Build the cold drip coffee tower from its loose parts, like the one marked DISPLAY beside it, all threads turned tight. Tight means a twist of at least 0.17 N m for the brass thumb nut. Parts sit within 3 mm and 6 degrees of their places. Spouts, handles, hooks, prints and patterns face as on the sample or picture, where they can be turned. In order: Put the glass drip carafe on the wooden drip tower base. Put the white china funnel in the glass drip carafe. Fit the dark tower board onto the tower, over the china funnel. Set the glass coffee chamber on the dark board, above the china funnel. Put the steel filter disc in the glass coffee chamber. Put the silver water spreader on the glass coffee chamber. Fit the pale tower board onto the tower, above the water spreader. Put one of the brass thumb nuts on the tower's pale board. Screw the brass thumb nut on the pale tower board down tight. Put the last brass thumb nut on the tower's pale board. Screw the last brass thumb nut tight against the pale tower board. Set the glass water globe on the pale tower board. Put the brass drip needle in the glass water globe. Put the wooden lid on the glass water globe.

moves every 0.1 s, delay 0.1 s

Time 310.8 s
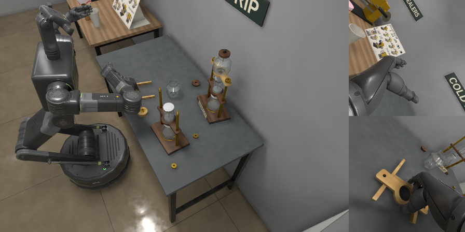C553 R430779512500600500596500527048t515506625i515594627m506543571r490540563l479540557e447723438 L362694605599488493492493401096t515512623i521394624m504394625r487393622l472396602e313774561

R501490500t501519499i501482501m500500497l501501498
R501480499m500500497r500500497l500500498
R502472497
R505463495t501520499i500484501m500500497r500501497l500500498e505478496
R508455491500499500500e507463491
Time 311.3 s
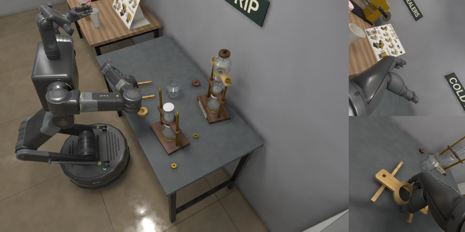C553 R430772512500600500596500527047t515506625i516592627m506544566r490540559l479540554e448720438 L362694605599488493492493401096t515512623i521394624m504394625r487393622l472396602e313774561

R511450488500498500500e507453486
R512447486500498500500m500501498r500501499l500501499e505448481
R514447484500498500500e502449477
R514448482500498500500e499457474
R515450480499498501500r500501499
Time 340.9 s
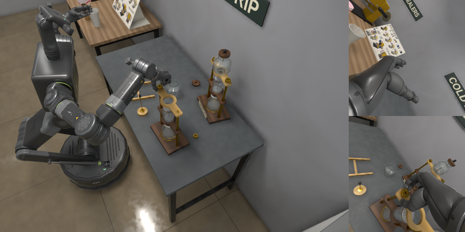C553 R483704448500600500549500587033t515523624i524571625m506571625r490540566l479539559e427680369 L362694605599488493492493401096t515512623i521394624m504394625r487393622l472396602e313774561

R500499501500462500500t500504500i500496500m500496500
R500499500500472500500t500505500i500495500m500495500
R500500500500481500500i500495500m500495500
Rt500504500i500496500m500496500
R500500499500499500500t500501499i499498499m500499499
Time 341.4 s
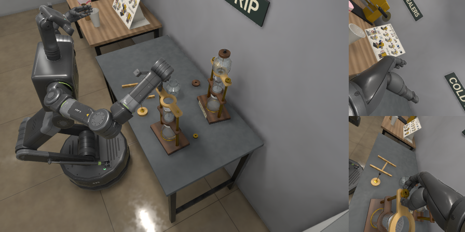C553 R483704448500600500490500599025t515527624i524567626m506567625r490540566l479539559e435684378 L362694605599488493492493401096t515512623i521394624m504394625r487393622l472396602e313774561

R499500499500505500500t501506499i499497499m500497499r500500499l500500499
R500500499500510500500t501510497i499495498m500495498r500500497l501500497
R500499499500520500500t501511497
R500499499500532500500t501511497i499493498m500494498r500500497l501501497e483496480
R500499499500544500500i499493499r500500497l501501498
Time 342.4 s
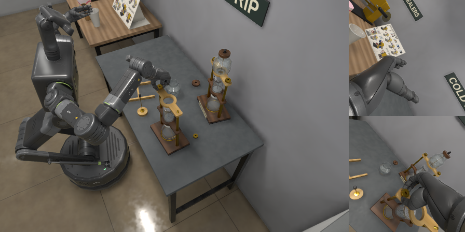C553 R483704448500600500577500564021t515529624i524565626m506565625r490540559l479540553e425678368 L362694605599488493492493401096t515512623i521394624m504394625r487393622l472396602e313774561

R501499500500557500500e507471525
R501499500500558500500
R501499499500559500500r500501498l500501499
R501499499500559500500e513473547
R501500500500559500500e505464554
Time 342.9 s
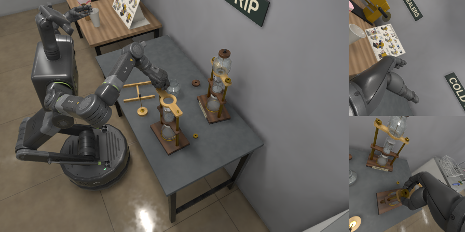C553 R483704448500600500596500472021t515529624i524565625m506564625r490541557l478541551e429666382 L362694605599488493492493401096t515512623i521394624m504394625r487393622l472396602e314774560

R501499499500557500500r500502499e501465555
R500499499500551500500e499473550
R500499499500541500500t500510498i499496499m500497499r500501500
R501499499500527500500t500504499i500498499m500499499r500499500e502494525
R501499498500515500500t500499500i500501500m500501500
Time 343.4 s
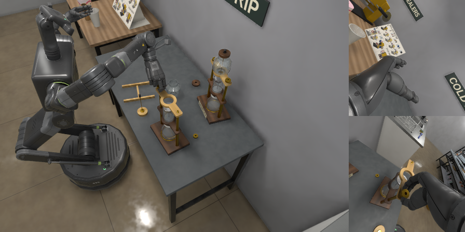C553 R483704448500600500536500407021t515528624i524564625m506564625r490543556l478542551e431652406 L362695605599488493492493401096t515512623i521394624m504394625r487393622l472396602e313774561

R500499498t501499500m500501500r500499500
Rt501499500i500503500m500502500
Rt501499500i500503500m500503500
Rt501497500i500504500m500504500
Rt501496500i500503500
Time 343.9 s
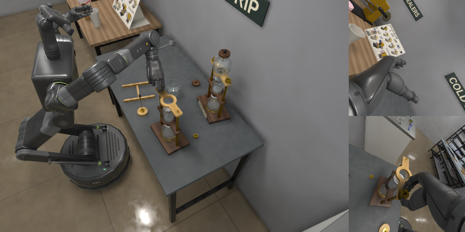C553 R483704448501600500523500403026t514525624i524567625m506566625r490542556l478542551e431652409 L362694605599488493492493401096t515512623i521394624m504394625r487393622l472396602e313774561

Rt500497500
Rt500499500i500502500m500502500r500500503l500499504
R500500499r500499503l500499503
Rr500498507l501498506
Rm500501500r500500504l500500503
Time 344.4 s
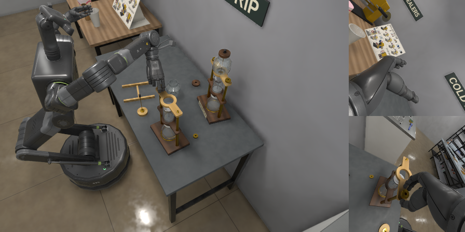C553 R483704448500600500524500403034t515522624i524571625m506570625r490542558l478541554e431652409 L362694605599488493492493401096t515512623i521394624m504394625r487393622l472396602e313774561

Rr500500503l500500503
Rr500500502l500500502
Rr500499503
R500500499500494500500
R500500499500482500500r500500502l501500501
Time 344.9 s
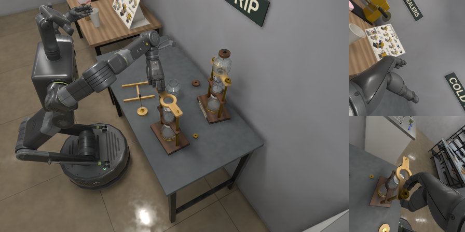C553 R483704448500600500524500403034t515522624i524571625m506571625r491540565l478540558e431652409 L362694605599488493492493401096t515512623i521394624m504394625r487393622l472396602e313774561

R500499499500467500500l501499501
R500499498500453500500e488503460
R500499498500445500500
R500500499500442500500e486516447
R500499499501442500500
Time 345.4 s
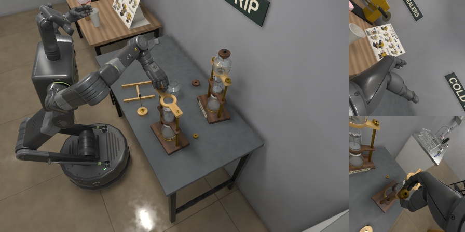C553 R483704448500600500581500442034t515522624i524571625m506571625r491540566l479539559e427653394 L362694605599488493492493401096t515512623i521394624m504394625r487393622l472396602e313774561

R500499499501442500500e487528451
R500500499500442500500
R501500500500443500500
R501500500500444500500e497530475
R501500499501446500500
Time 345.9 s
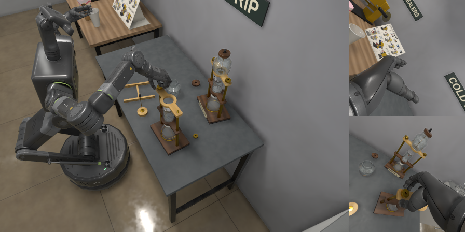C553 R482704448500600499593500537034t515522624i524571625m506571625r491540566l479539559e422667372 L362694605599488493492493401096t515512623i521394624m504394625r487393622l472396602e313774561

R501500500501447500500e512533494
R501501500500446500500
R501501499500446500500
R501499500501451500500
R500499500500460500500t500502500i500497500m500498500
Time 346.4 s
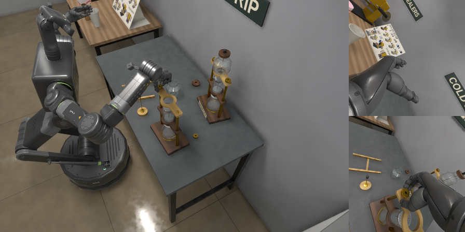C553 R483704448500600500527500596034t515522624i524571625m506571625r491540566l479539559e428680370 L362694605599488493492493401096t515512623i521394624m504394625r487393622l472396602e313774561

R500500500500470500500t500505500i500495500m500496500
R500500500500479500500m500496500
Rt500504500i500495500m500496500
R500500500500498500500t500504500i500499500m500496500
R500500499500504500500t500501500i499499500m500499500
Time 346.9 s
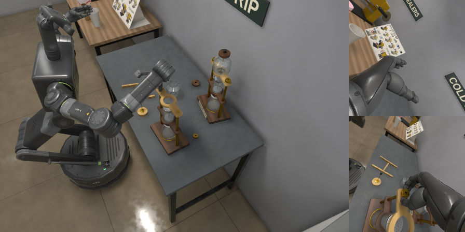C553 R483704448500600501487499599024t515527624i524566626m506567625r491540566l479539559e435683378 L362694605599488493492493401096t515512623i521394624m504394625r487393622l472396602e313774561

R500500499500508500500t500506499i499497499m500498499r499500498l500501499
R500499499499518500500t501510497i499494498m500496498r499500497l500500497
R500499499499530500500t501510497e484494482
R500499499500542500500t501511497i499492498m500494498r500500497l501500497
R500499500500550499500r500500497
